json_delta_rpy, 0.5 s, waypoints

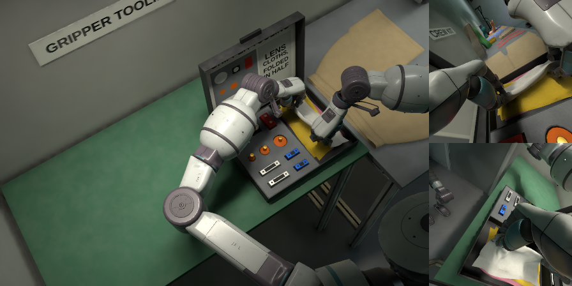R 651 -20 69, 6 -16 -98, -26 95 -17, 0, tips 20 49 154, 30 64 155, 6 62 155. L 815 40 77, 5 -17 -98, -33 93 -17, 0, tips 21 -51 151, 31 -67 154, 6 -65 152. Base. Camera -41 510 1490, 48 -10 -87, -27 -96 -4

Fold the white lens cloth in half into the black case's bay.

{"right": {"position": {"x": -1.9, "y": 4.2, "z": -5.7}, "thumb": {"thumb_x": 3.9, "thumb_y": 27.0, "thumb_z": -10.4}, "index": {"index_x": -0.6, "index_y": -17.4, "index_z": -7.8}, "middle": {"middle_x": 0.9, "middle_y": -8.6, "middle_z": -4.6}}, "left": {"position": {"x": -2.4, "y": 7.6, "z": -10.4}, "rotation": {"roll": 0.8, "pitch": 0.3, "yaw": -0.3}, "thumb": {"thumb_x": 2.2, "thumb_y": -15.9, "thumb_z": -6.1}, "index": {"index_x": -1.9, "index_y": 12.0, "index_z": -5.4}, "middle": {"middle_x": -0.3, "middle_y": 1.9, "middle_z": -1.0}}, "base": {"forward": 0.0, "left": 0.1, "turn_left": 0.0}}
